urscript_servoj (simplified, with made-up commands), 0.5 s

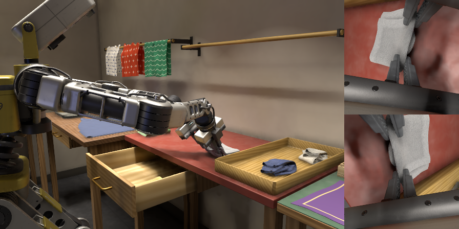R joints 73 37 -80 76 64 -55 -57, 638 -191 807, 53 17 -83, 83 11 55, 8. L joints 77 -6 -89 48 57 -51 -25, 631 -111 807, 55 -28 -79, -83 -10 -55, 10. Torso joints 318. Base. Camera 21 -1006 1130, 45 87 -18, 89 -46 -2
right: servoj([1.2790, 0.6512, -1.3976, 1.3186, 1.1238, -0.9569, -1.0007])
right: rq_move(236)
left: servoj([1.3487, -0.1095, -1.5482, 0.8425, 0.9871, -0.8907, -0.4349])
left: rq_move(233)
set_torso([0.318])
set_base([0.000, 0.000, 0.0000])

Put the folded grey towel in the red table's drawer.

right: servoj([1.3858, 0.6438, -1.3683, 1.3267, 1.2378, -1.1348, -1.0295])
right: rq_move(246)
left: servoj([1.4324, -0.0825, -1.4614, 0.8906, 1.1008, -1.0330, -0.4954])
left: rq_move(244)
